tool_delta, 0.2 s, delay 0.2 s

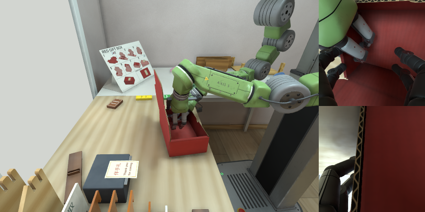R 51 447 643, -72 69 -12, 16 0 -99, 4, tips 18 -12 144, 18 9 142, -18 7 144, -18 -13 144. L 65 413 589, -8 93 35, 15 36 -92, 90, tips 18 48 146, 18 -58 144, -18 -57 145, -18 48 147. Base. Camera 1258, 0 51 86, 100 1 0

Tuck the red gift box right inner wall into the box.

R515499510500504500496t500509496i500492497m500485493r500516493 L505513522493502500486t500500500i500522503m500521502r500500500 B500500500
